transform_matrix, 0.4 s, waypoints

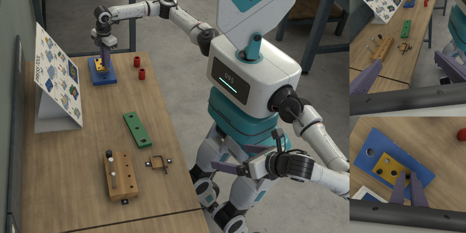R 347 -610 64, 0 0 -100, -19 98 0, 12. L 361 278 280, 9 -82 -57, -100 -5 -8, 128. Base. Camera 1033 857 1220, -45 -59 -68, -83 56 6
right matrix: -0.981 -0.191 -0.003 0.347 -0.191 0.981 -0.003 -0.610 0.004 -0.003 -1.000 0.064; gripper: 0.012
left matrix: -0.031 -0.996 0.087 0.361 -0.573 -0.053 -0.818 0.278 0.819 -0.075 -0.569 0.280; gripper: 0.128
base: 0.000 0.000 0.000

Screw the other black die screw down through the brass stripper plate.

right matrix: -0.981 -0.195 0.001 0.348 -0.195 0.981 -0.002 -0.610 0.000 -0.002 -1.000 0.063; gripper: 0.027
left matrix: -0.031 -0.996 0.086 0.361 -0.573 -0.053 -0.818 0.278 0.819 -0.075 -0.569 0.280
